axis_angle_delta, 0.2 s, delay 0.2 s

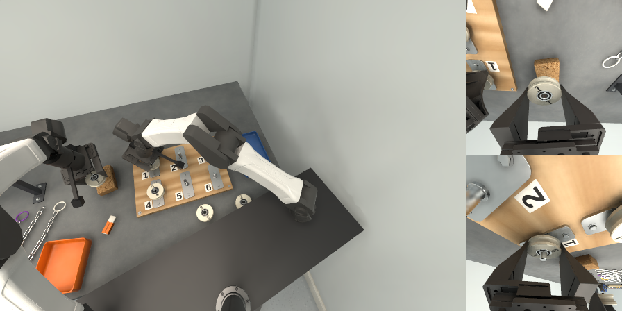R 505 57 784, 38 29 -88, -62 78 0, 59. L 495 238 853, 30 -4 -95, 5 100 -3, 59. Camera 13 -33 1490, 45 -25 -86, -49 -87 0

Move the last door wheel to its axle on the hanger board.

right position: 0.0 0.0 1.1; rotation: -0.62 0.79 0.02 0.1; gripper: 5.7
left gripper: 5.6
